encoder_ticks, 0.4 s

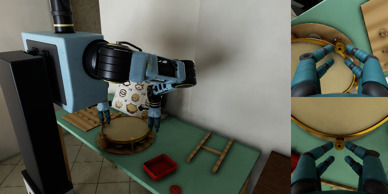R joints 76 18 -114 81 -100 60 -143, 454 -65 80, 0 0 -100, 86 51 0, 24, tips 18 -20 131, 19 20 131, -19 20 131, -19 -20 131. L joints 36 59 -78 122 -133 75 132, 311 201 81, 0 0 -100, 41 91 0, 25, tips 19 21 131, 19 -20 131, -19 -20 131, -19 20 131. Torso joints 862. Base. Camera -268 -658 651, 68 62 -38, 67 -74 0
2918,2254,748,2967,915,2735,426,24,18,-20,131,19,20,131,-19,20,131,-19,-20,131,2454,2718,1156,3436,537,2902,3548,25,19,21,131,19,-20,131,-19,-20,131,-19,20,131,862,0,0,2048

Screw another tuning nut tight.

2918,2253,749,2965,916,2737,431,15,18,-15,131,19,14,131,-19,14,131,-19,-14,131,2455,2718,1155,3436,539,2901,3538,15,19,16,131,19,-15,131,-19,-15,131,-19,15,131,862,0,0,2048
